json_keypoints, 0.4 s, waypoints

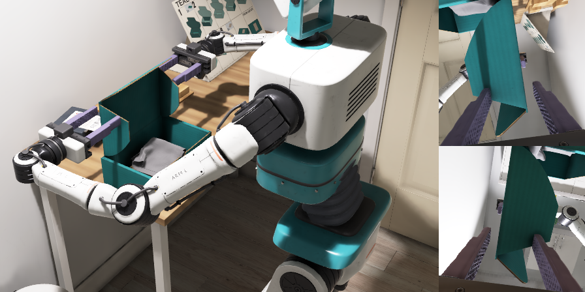R 540 -86 228, 1 100 0, -100 1 -4, 67. L 544 165 229, -1 -100 0, 100 -1 4, 67. Base. Camera -460 1179 1106, 45 -69 -57, -84 -54 0
{"right": {"points": [538.2, -206.0, 228.7, 583.1, -86.6, 230.2, 496.3, -85.5, 226.8]}, "left": {"points": [545.5, 285.3, 229.0, 587.1, 164.7, 230.6, 500.5, 166.0, 227.5]}, "base": [0.0, 0.0, 0.000]}

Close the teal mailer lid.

{"right": {"points": [538.4, -202.8, 228.6, 583.6, -83.5, 230.2, 496.6, -82.3, 226.8]}, "left": {"points": [545.4, 282.5, 228.8, 587.1, 162.0, 230.6, 500.6, 163.1, 227.5]}, "base": [0.1, 0.0, 0.000]}
